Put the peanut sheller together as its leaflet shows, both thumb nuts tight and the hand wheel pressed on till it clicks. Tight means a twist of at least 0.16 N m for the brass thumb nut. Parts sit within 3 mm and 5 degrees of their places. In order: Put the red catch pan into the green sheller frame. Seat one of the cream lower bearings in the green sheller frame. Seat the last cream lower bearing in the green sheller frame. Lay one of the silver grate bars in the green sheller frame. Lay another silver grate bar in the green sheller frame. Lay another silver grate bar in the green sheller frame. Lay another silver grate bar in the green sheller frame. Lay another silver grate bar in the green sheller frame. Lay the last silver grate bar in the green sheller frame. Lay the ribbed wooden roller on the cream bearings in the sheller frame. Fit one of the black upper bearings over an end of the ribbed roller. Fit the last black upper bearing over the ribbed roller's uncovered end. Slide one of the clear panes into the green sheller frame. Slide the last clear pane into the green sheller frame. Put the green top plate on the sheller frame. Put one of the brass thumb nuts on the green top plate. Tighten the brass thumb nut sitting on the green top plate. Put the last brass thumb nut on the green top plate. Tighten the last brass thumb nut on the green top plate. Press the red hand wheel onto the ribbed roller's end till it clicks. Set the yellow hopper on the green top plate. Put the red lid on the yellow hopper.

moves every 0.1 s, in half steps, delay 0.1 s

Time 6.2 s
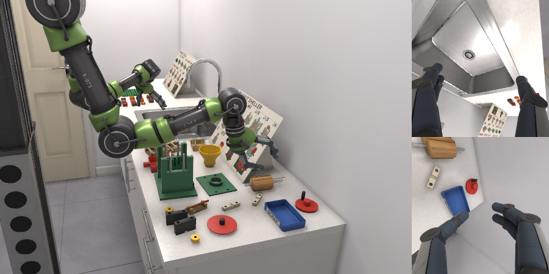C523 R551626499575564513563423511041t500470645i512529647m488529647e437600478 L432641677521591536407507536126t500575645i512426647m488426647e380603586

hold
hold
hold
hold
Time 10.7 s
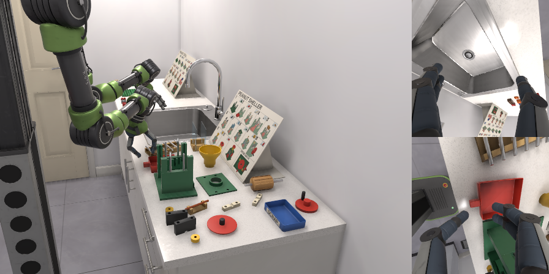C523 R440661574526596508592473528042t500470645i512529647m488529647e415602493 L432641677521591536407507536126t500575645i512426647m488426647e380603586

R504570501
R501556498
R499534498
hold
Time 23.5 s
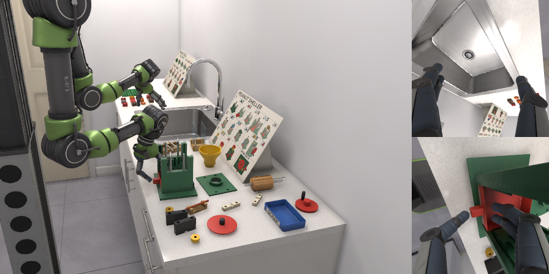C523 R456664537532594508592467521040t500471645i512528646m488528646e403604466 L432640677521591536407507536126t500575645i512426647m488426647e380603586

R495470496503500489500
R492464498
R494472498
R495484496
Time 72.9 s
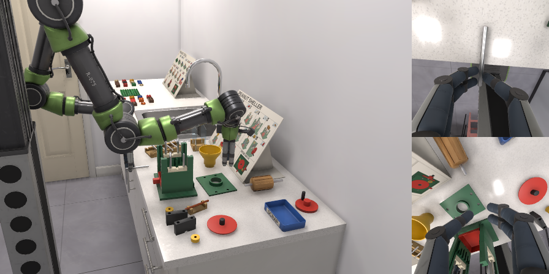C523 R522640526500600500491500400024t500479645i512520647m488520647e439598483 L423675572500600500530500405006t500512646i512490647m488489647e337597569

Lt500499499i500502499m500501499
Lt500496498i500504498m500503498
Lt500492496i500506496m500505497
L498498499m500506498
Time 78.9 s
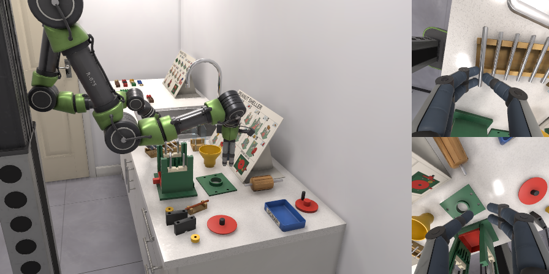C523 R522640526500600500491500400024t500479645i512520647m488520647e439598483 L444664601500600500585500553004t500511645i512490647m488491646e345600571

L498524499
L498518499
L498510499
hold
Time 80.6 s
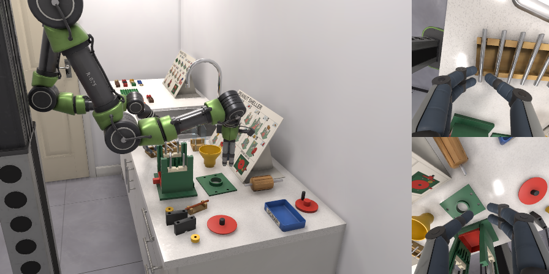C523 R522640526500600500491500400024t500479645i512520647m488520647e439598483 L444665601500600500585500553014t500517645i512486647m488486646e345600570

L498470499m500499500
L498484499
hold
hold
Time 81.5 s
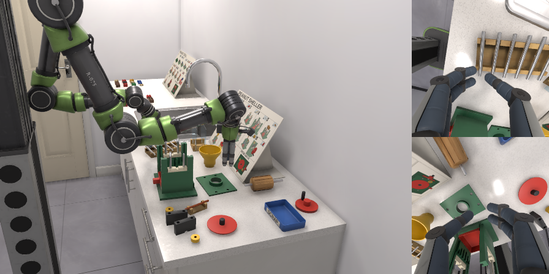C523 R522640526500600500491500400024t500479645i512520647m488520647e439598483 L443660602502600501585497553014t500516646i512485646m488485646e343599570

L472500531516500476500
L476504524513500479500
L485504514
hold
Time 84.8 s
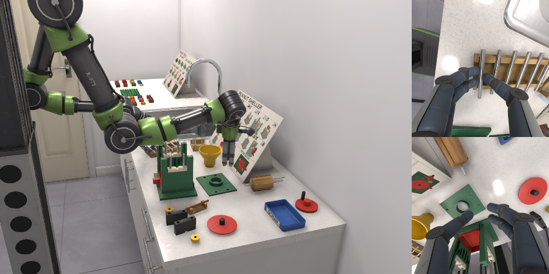C523 R522640526500600500491500400024t500479645i512520647m488520647e439598483 L439668607514599510583483552004t500512645i512490647m488491647e337596565

L520422460499508504500
L534408435498512506500
L547402414498512508500
L553400401498514508500
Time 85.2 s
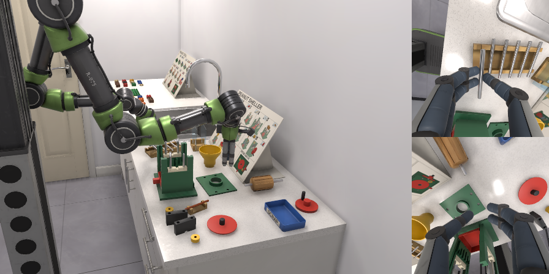C523 R522640526500600500491500400024t500479645i512520647m488520647e439598483 L442657602513599509586484549004t500512645i512490647m488491647e336596569

L555404393498512508500
L559408388496512507500
L560412384496512507500
L561418381496514507500
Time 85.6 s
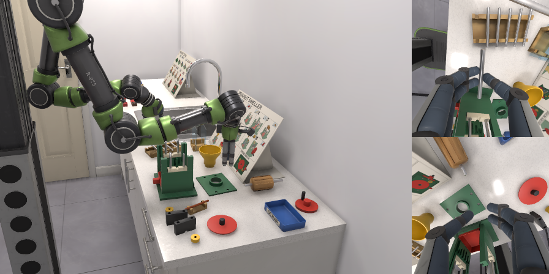C523 R522640526500600500491500400024t500479645i512520647m488520647e439598483 L453640583509599507590489542004t500512645i512490647m488491647e349601581

L562424377495514509500
L565432374495514509500
L569446370495514509500
L569464370495516509500
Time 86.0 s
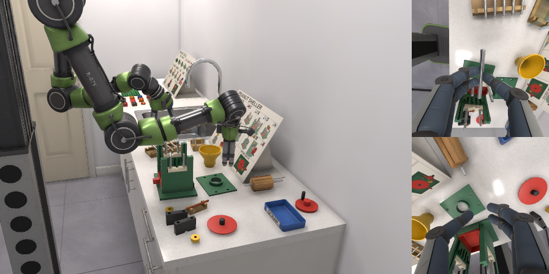C523 R522640526500600500491500400024t500479645i512520647m488520647e439598483 L462629566506600505593493536004t500512645i512490647m488491647e364604580

L564504379493516508500
L554544397494516506500
L535576431494512505500
L517588465497508503500
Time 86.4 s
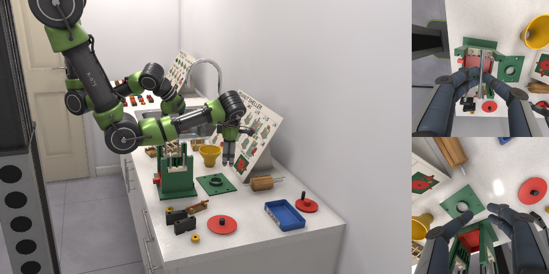C523 R522640526500600500491500400024t500479645i512520647m488520647e439599483 L473628546501600502596498528004t500512645i512490647m488491647e382604573

L503586489
L496576499
L496552501
hold
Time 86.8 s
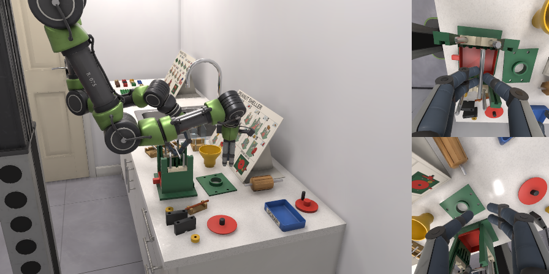C523 R522640526500600500491500400024t500479645i512520647m488520647e439599483 L475643541499600501597501525004t500512645i512490647m488491647e382604573

hold
hold
hold
hold
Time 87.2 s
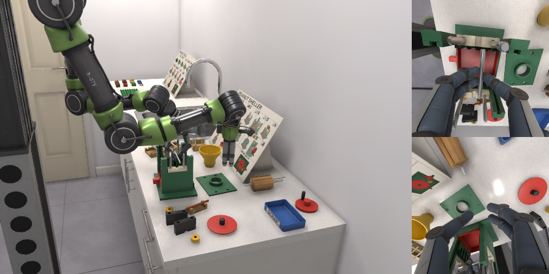C523 R522640526500600500491500400024t500479645i512520647m488520647e439599483 L475645541500600501597500525004t500512645i512490647m488491647e381604573

hold
hold
L498498501t500496499i500504498
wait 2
L496508501506504502500
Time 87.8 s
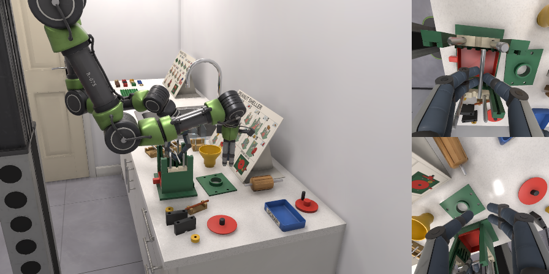C523 R522640526500600500491500400024t500479645i512520647m488520647e439599483 L475645541500600501597500525004t500513646i512491646m488491647e381604573

L493516502512506502500
L494522500516506503500
L496522501514504502500
L498518499510502503500
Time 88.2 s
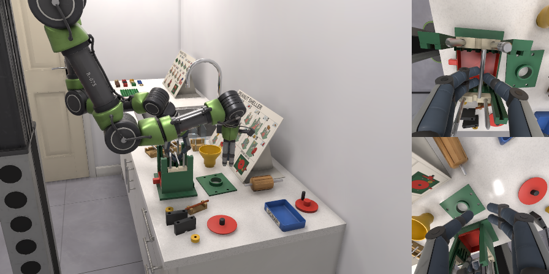C523 R522640526500600500491500400024t500479645i512520647m488520647e439599483 L475647542499600506597500522004t500513646i512491646m488491647e382604573

L498516499
L499514498
L499514496
L499514496494500498500
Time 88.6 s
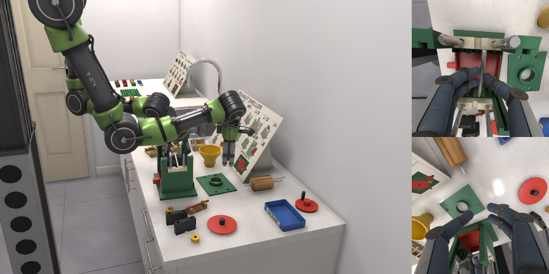C523 R522640526500600500491500400024t500479645i512520647m488520647e439599483 L475650542497599510598501521004t500513646i512491646m488491647e383603572

L498516499489498497500
L497520503485498495500
L496520505483500495500
L496522505
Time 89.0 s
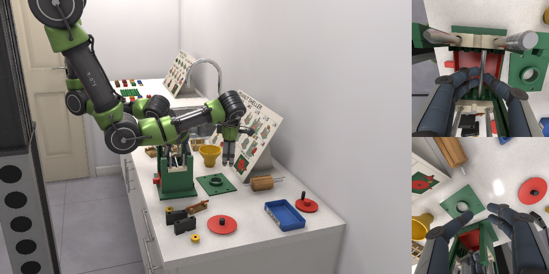C523 R522640526500600500491500400024t500479645i512520647m488520647e439599483 L475654541499600504598500522004t500513646i512491646m488491646e380604574

L497524503492500498500
L498526499
L498526499
hold
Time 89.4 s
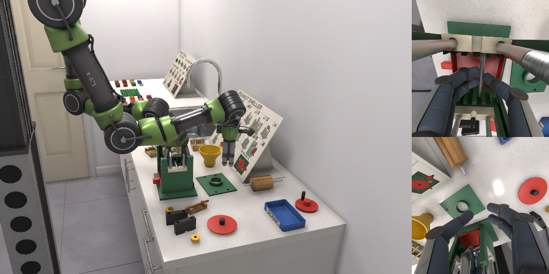C523 R522640526500600500491500400024t500479645i512520647m488520647e439599483 L475658541500600500598500522004t500513646i512491646m488491646e379604574

hold
L498502501
hold
hold
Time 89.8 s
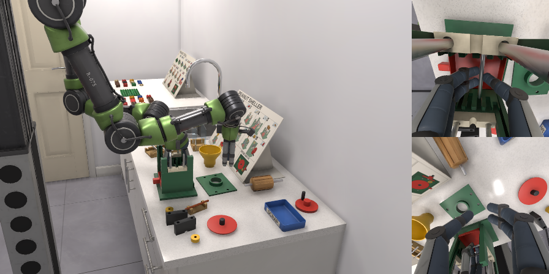C523 R522640526500600500491500400024t500479645i512520647m488520647e439598483 L475659541500600500598500522004t500513646i512491646m488491646e379604574

hold
Lt500497499i500502499m500503499
Lt500499500i500501500m500501500
Lt500501500i500499500m500499500
Lt500502500i500498500m500498500
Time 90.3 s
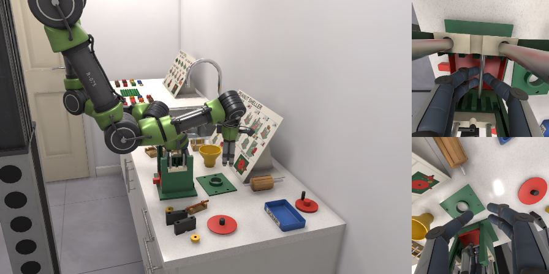C523 R522640526500600500491500400024t500479645i512520647m488520647e439598483 L475659541500600500598500522005t500513646i512490646m488491647e379604574

Lt500504500i500496500m500497500
L498496499500502500500t500504500i500496500m500496500
L498480499t500502500m500495500
L498458499i500498500
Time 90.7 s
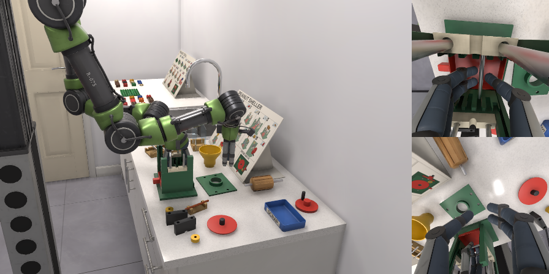C523 R522640526500600500491500400024t500479645i512520647m488520647e439599483 L475659541500600500598500522013t500517646i512487646m488488647e379604574

L498434499
L498416501i500499500
L494392505501498498500
L492374512502496499500
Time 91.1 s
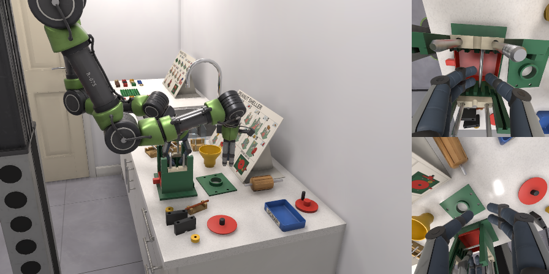C523 R522640526500600500491500400024t500479645i512520647m488520647e439599483 L475646542500600500598500521015t500517646i512485646m488485647e380604574

L484364531503492497500
L475370555503488497500
L461398588504486495500
L448432616504484495500
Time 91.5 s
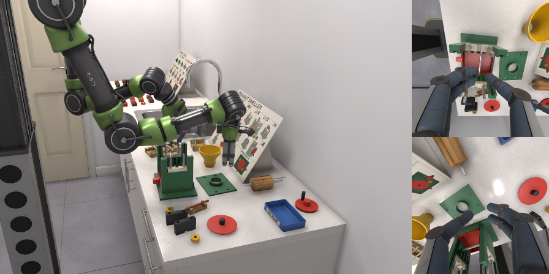C523 R522640526500600500491500400024t500479645i512520647m488520647e439599483 L473627547502600501597497526015t500517646i512485646m488485647e380604574

L440474635504482493500
L437506640504482493500
L437534640506484494500
L440552635506484494500
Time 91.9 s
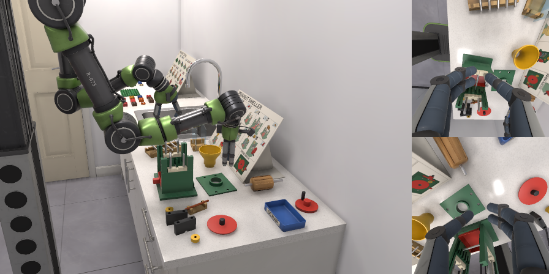C523 R522640526500600500491500400024t500479645i512520647m488520647e439599483 L462624572507600503593493536015t500517646i512485646m488485647e364604579

L442568629504484493500
L446578624504486493500
L447590620504486493500
L449598614504486493500
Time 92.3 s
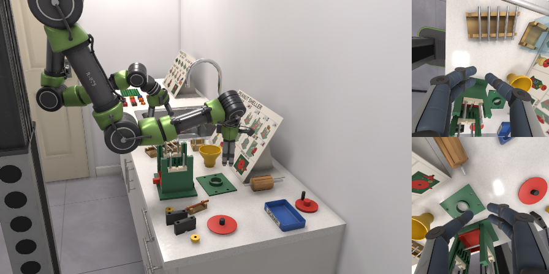C523 R522640526500600500491500400024t500479645i512520647m488520647e439598483 L454636593510599505590489543015t500517646i512485646m488485647e348601576

L452606604505486491500
L457608594505486491500
L466602569504486493500
L475588547504488495500
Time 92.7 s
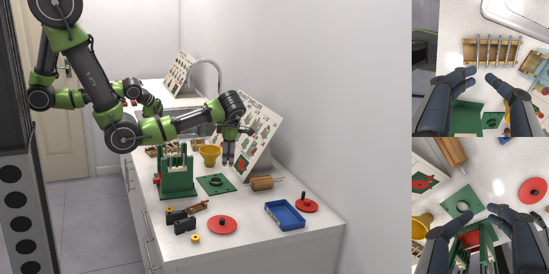C523 R522640526500600500491500400024t500479645i512520647m488520647e439598483 L447653609513599508585485550015t500517646i512485646m488485647e343599567

L486560525
L492532512
hold
L498502499501500498500
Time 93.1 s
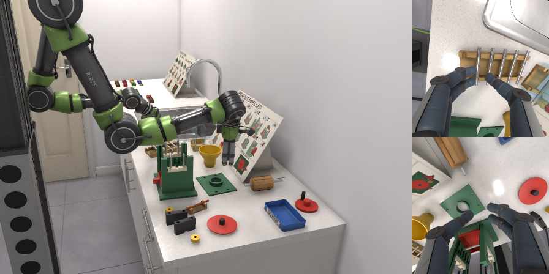C523 R522640526500600500491500400024t500479645i512520647m488520647e439598483 L446660612514599509584483552015t500517646i512485646m488485647e343599566

hold
hold
hold
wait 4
L499522498
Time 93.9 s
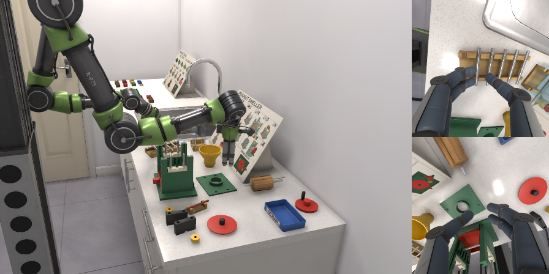C523 R522640526500600500491500400024t500479645i512520647m488520647e439598483 L446661612515598509583483552015t500517646i512485646m488485647e343599566

L499544498
L499558498
L499552498
L498536499
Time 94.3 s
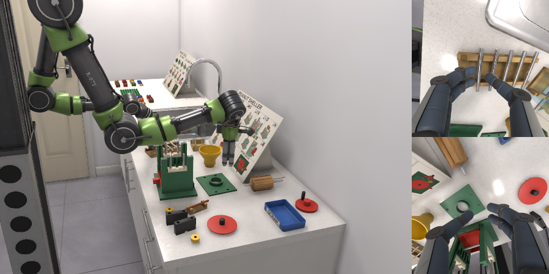C523 R522640526500600500491500400024t500479645i512520647m488520647e439598483 L446668611514599509583483552015t500517646i512485646m488485647e344599566

L498518499
hold
hold
hold
Lt500494499i500504500m500505500
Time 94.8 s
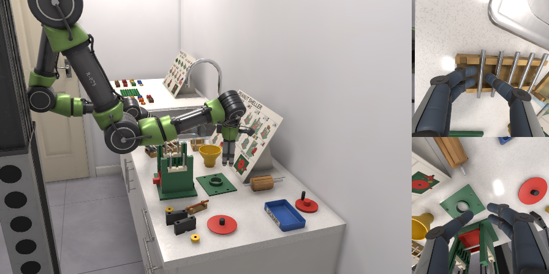C523 R522640526500600500491500400024t500479645i512520647m488520647e439598483 L446671611515598509583483552015t500517646i512485646m488485647e344599567

hold
Lt500494500i500504500m500505500
Lt500496500i500505500m500505500
Lt500501500m500501500
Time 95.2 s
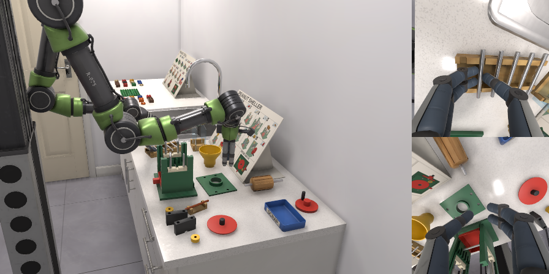C523 R522640526500600500491500400024t500479645i512520647m488520647e439598483 L446671612515598509583483552006t500512646i512489647m488489647e344599567

Lt500498499i500501499m500502499
Lt500494497i500502498m500504498
hold
hold
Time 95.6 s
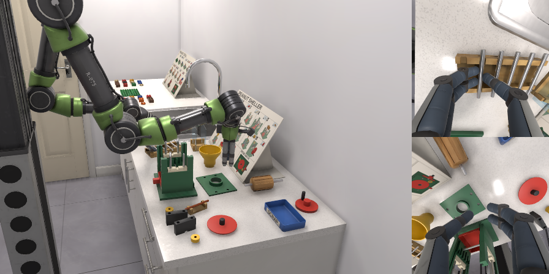C523 R522640526500600500491500400024t500479645i512520647m488520647e439598483 L446671612515598509583483552005t500511645i512489646m488490647e344599567

L498496499i500503499
L498492499
L498486499t500496499
L498482499
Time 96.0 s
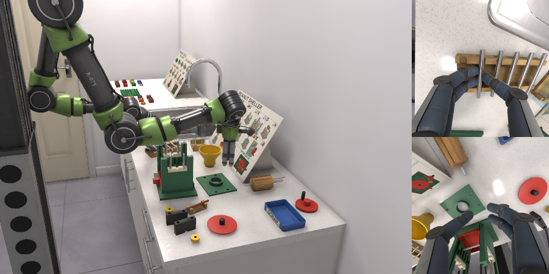C523 R522640526500600500491500400024t500479645i512520647m488520647e439598483 L446670612515598509583483552004t500511645i512489646m488489647e344599566

L499476498
L500460492501502496500
L504444480503504490500
L511424455505508485500
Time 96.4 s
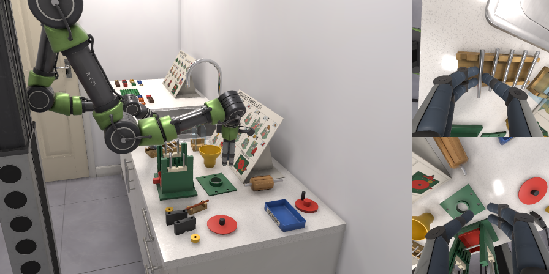C523 R522640526500600500491500400024t500479645i512520647m488520647e439598483 L446664610517598510584481551005t500511645i512489646m488489647e342598566

L519410431506512479500
L527402406507514477500
L531402392508514475500
L535404383508514475500
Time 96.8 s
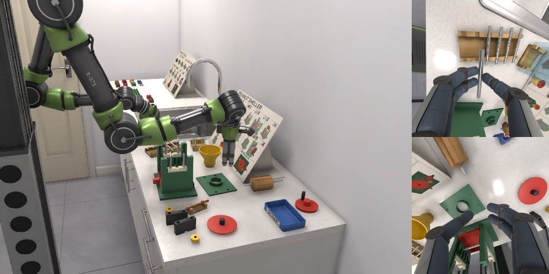C523 R522640526500600500491500400024t500479645i512520647m488520647e439598483 L450649597529595512584469545005t500511645i512489646m488489647e334596573

L537410379508512475500
L538414376508512475500
L539420372508512475500
L540426368508514475500
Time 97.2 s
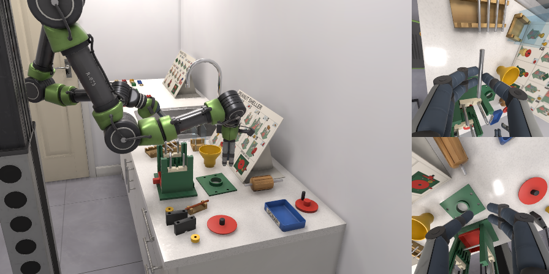C523 R522640526500600500491500400024t500479645i512520647m488520647e439598483 L456636580541590514582457538005t500511645i512489646m488489647e335596586

L541434364509514476500
L540448360510514474500
L541468358513514472500
L538510369513514471500
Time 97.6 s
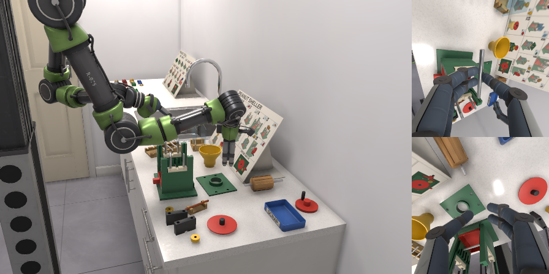C523 R522640526500600500491500400024t500479645i512520647m488520647e439598483 L465625555556581516576442527005t500511645i512489646m488489647e352600594

L532548386514514473500
L521578425511512478500
L509588457507508485500
L501586484
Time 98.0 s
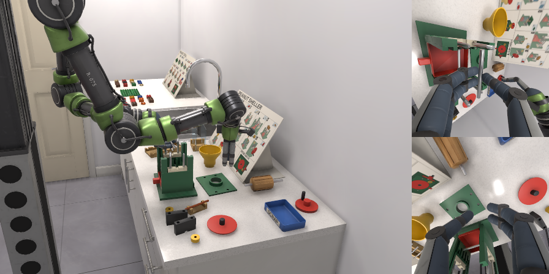C523 R522640526500600500491500400024t500479645i512520647m488520647e439598483 L470635540568572518569430518005t500511645i512489646m488489647e361603590

L497576497
L498552501
hold
hold
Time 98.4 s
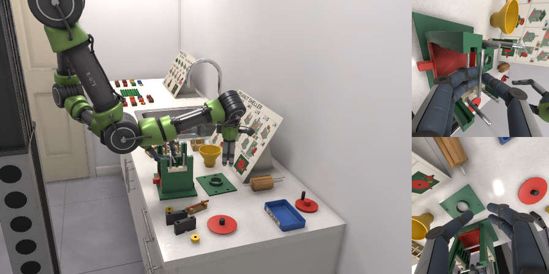C523 R522640526500600500491500400024t500479645i512520647m488520647e439598483 L470645540569571518568429518005t500511645i512489646m488489647e362603589

hold
hold
L496508501510504503500
L496516501517506505500
L496522501519506506500
